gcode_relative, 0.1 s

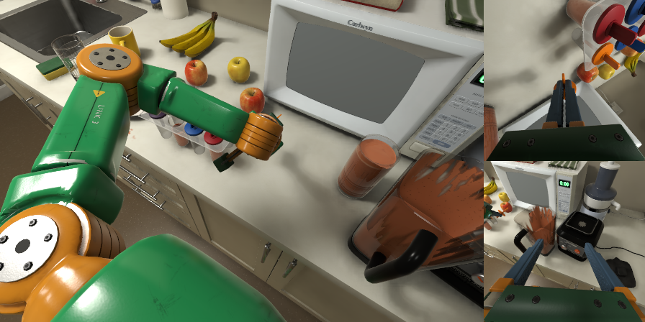R 251 -284 317, 80 27 -54, 29 -95 -4, 80. L 446 203 102, 62 29 -73, 12 88 45, 3. Camera 112 38 524, 47 31 -82, 55 -84 0

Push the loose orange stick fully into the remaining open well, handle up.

T2 G91 G1 X-0.8 Y1.1 Z8.0 A2.8 B0.4 C-3.0 S0.0
